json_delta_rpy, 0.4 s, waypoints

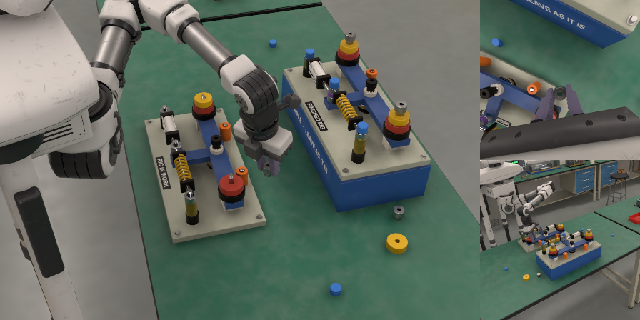R 591 -61 913, 19 8 -98, 40 -91 1, 22. Base. Camera 58 -898 1837, 36 65 -67, 87 -49 -1

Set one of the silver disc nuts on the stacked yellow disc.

{"arm": {"position": {"x": -22.6, "y": 126.3, "z": 20.7}, "rotation": {"roll": 0.4, "pitch": 0.0, "yaw": 28.9}, "grip": 0.00}, "base": {"forward": 0.0, "left": 0.1, "turn_left": 0.0}}
